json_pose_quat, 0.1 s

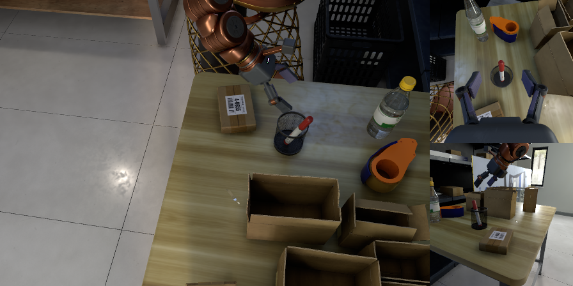R 424 -513 222, 66 27 -70, 38 -92 0, 80. Camera 631 -1029 891, -34 39 -86, 79 61 -4
{"arm": {"position": [0.424, -0.513, 0.222], "rotation": [0.074, -0.904, -0.182, -0.380], "gripper": 0.080}}

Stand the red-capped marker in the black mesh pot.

{"done": true}
